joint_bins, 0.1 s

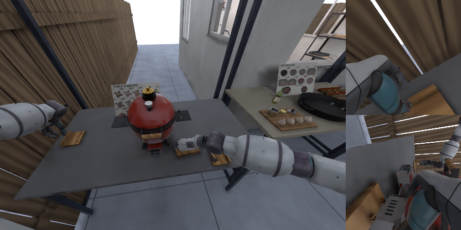R joints 84 43 -94 112 53 -18 -53, 639 53 111, 70 32 -64, -42 91 -1, 47, tips 21 11 153, 22 101 154, 8 56 78. L joints 75 77 -77 66 54 -78 112, 539 907 90, 0 1 -100, 38 -93 -1, 34, tips 22 -31 153, 34 -85 154, 9 -85 154. Torso joints 494. Base. Head 12 41. Camera 190 17 728, 74 15 -66, 20 -98 0

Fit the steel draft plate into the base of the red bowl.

118 129 137 137 114 118 138 68 128 128 128 128 128 128 128 128 128 128 128 128 128 128 128 128 71 128 128 128 128 128 128 128 128 128 128 128 128 128 128 128
